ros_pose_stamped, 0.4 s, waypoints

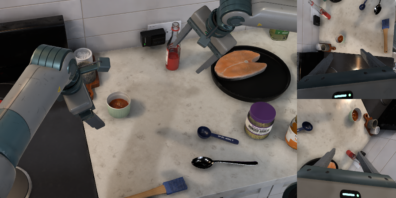R 508 -569 185, 45 -16 -88, 86 -20 47, 92. L 632 -255 204, 10 -46 -88, -78 51 -36, 115. Camera 174 280 954, 33 -60 -73, -87 -50 2
right_pose: {position: {x: 0.5078, y: -0.5688, z: 0.1847}, orientation: {x: 0.763, y: 0.599, z: 0.129, w: 0.207}}
right_gripper: {position: 0.0920}
left_pose: {position: {x: 0.6319, y: -0.2550, z: 0.2038}, orientation: {x: 0.432, y: -0.868, z: 0.237, w: 0.062}}
left_gripper: {position: 0.1150}

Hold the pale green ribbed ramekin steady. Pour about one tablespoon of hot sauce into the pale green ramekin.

right_pose: {position: {x: 0.5291, y: -0.6085, z: 0.1577}, orientation: {x: 0.886, y: 0.327, z: 0.251, w: 0.212}}
left_pose: {position: {x: 0.6373, y: -0.2955, z: 0.1565}, orientation: {x: 0.550, y: -0.767, z: 0.304, w: 0.132}}
